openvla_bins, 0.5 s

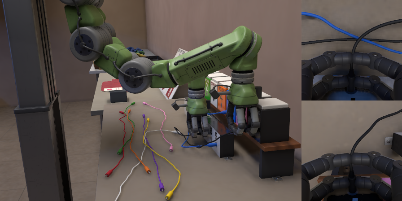R 255 95 916, 5 97 25, -10 -24 97, 0, tips 18 -6 130, 18 6 130, -18 10 129, -18 -10 129. L 170 132 1187, 5 97 24, -12 -24 96, 0, tips 19 6 130, 18 -6 131, -18 -11 129, -18 10 129. Base. Camera 447, -5 -97 -24

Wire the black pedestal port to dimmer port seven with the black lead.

121 130 128 128 128 128 0 128 128 128 128 128 128 128 128 128 128 128 128 120 130 127 128 128 128 0 128 128 128 128 128 128 128 128 128 128 128 128 129 128 128
